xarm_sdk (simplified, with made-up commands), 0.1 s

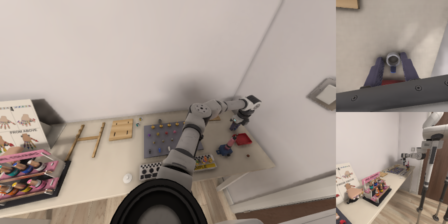R 632 -540 13, 1 1 -100, 22 -98 -1, 35. Base. Head -10 45. Camera 250 -14 630, 70 -12 -71, -17 -98 0
arm.set_servo_cartesian([632.1, -540.4, 12.9, -179.6, -0.5, 12.8])
arm.set_gripper_position(267)
base.move(0.0, 0.0, 0.0)
head.move(-10.0, 44.9)

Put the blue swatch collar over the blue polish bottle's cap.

arm.set_servo_cartesian([632.2, -540.5, 12.9, -179.6, -0.5, 12.8])
arm.set_gripper_position(167)
base.move(-0.1, 0.2, 0.0)
